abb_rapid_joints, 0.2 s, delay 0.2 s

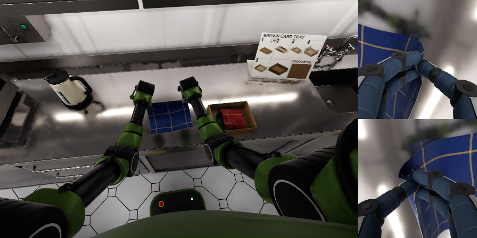R joints -10 24 68 -10 -52 -161, 675 -130 98, 0 4 -100, -100 9 0, 0, tips 0 -9 145, 12 4 146, -12 4 146. L joints -16 26 66 -22 -57 -148, 670 95 106, -1 4 -100, 98 18 0, 0, tips 0 8 145, 12 -4 146, -12 -4 147. Torso joints 840. Base. Camera 100 -10 928, 48 -7 -88, -15 -99 0
T_ROB_R: MoveAbsJ [-9.7,23.6,67.6,-9.9,-52.2,-161.2], vmax, fine, tool0;
T_ROB_R: g_MoveTo 0.0;
T_ROB_R: Set_thumb [0.0,-8.6,145.1];
T_ROB_R: Set_index [11.5,3.7,146.5];
T_ROB_R: Set_middle [-11.5,4.0,146.4];
T_ROB_L: MoveAbsJ [-15.8,25.8,65.6,-21.6,-57.0,-148.4], vmax, fine, tool0;
T_ROB_L: g_MoveTo 0.0;
T_ROB_L: Set_thumb [0.0,8.3,145.1];
T_ROB_L: Set_index [11.5,-4.2,146.2];
T_ROB_L: Set_middle [-11.5,-3.8,146.9];
Set_torso [839.9];
Set_base [0.0,0.0,0.0];

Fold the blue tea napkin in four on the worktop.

T_ROB_R: MoveAbsJ [-9.4,25.1,64.7,-9.7,-50.7,-161.4], vmax, fine, tool0;
T_ROB_R: Set_thumb [0.0,2.1,140.6];
T_ROB_R: Set_index [11.5,-4.4,142.7];
T_ROB_R: Set_middle [-11.5,-3.7,142.8];
T_ROB_L: MoveAbsJ [-15.6,27.1,62.7,-21.9,-55.3,-147.9], vmax, fine, tool0;
T_ROB_L: Set_thumb [0.0,-2.4,140.6];
T_ROB_L: Set_index [11.5,3.4,142.8];
T_ROB_L: Set_middle [-11.5,4.6,143.0];
Set_base [0.0,-0.1,0.0];
